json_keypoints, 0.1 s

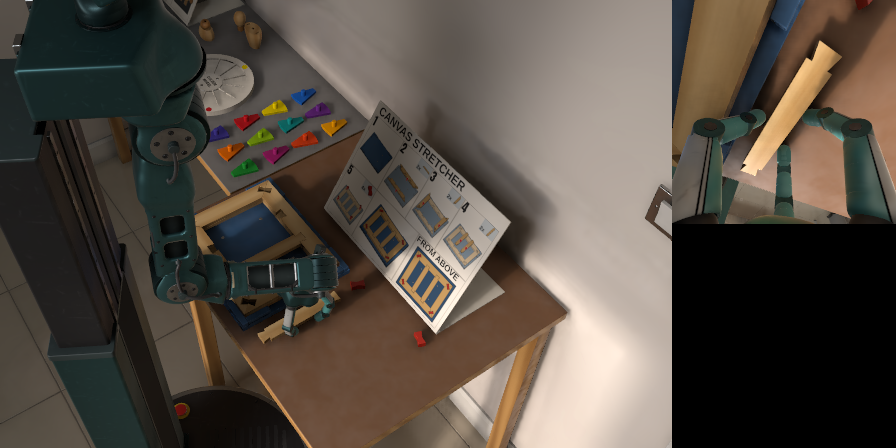R 252 103 15, 0 0 -100, 51 -86 0, 51, tips 0 -34 153, 29 17 152, -30 17 152. Base. Camera 244 -859 1457, 5 64 -76, 100 -8 0
{"arm": {"points": [252.1, 103.3, 135.1, 234.0, 134.0, 15.1, 270.1, 72.5, 15.1], "thumb": [0.0, -33.8, 152.6], "index": [29.3, 16.9, 152.1], "middle": [-29.7, 17.2, 152.1]}, "base": [0.0, 0.0, 0.000]}

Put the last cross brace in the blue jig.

{"arm": {"points": [252.3, 103.5, 132.7, 236.5, 130.0, 12.6, 268.2, 75.7, 12.9], "thumb": [0.0, -28.8, 152.6], "index": [25.3, 14.9, 152.1], "middle": [-25.7, 15.2, 152.1]}}
